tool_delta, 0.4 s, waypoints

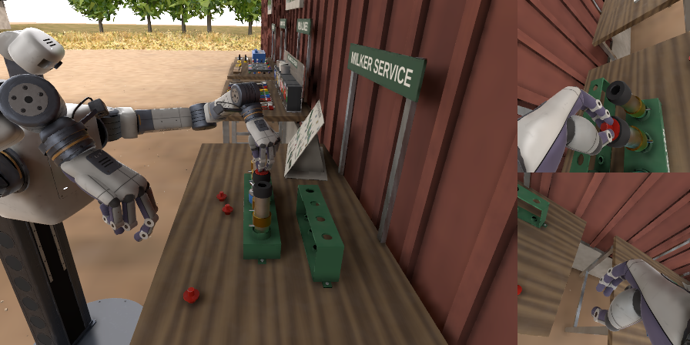R -203 308 431, -1 100 -1, 98 1 -22, 24, tips 15 27 124, 24 66 125, 6 67 125, -10 40 66, -21 39 59. L 13 397 879, 4 100 -1, -53 3 85, 6, tips 15 -36 124, 23 -55 125, 6 -58 125, -10 -43 56, -22 -42 51. Base. Camera 641, 1 43 90, 100 -1 0

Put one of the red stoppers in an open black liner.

R500501500t500500500i500501501m500500500r500500500l500500500 L500500497500500500512t500508500i500491500m500492500r500501502l500501502 B500500500
